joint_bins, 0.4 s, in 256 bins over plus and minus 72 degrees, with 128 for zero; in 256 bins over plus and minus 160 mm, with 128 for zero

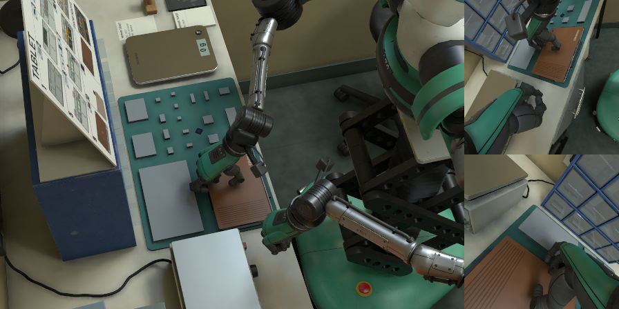R joints 67 16 -84 92 32 -78 74, 482 57 11, -14 -1 -99, 99 9 -14, 29, tips 16 18 107, 16 80 108, 7 44 74, -10 40 66, -22 39 60. L joints 54 83 -65 132 67 -63 23, 360 253 73, -29 15 -94, -83 45 33, 0, tips 32 -78 94, 29 -110 122, 5 -41 64, -10 -38 59, -22 -37 55. Torso joints 227. Base. Camera 604 914 1370, -10 -57 -82, -99 15 1

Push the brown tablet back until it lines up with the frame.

128 128 128 130 128 127 128 70 128 128 128 128 127 128 128 128 128 128 128 128 128 128 128 128 128 128 128 128 128 128 0 128 128 128 128 128 128 128 128 128 128 128 128 128 128 128 128 128 128 128
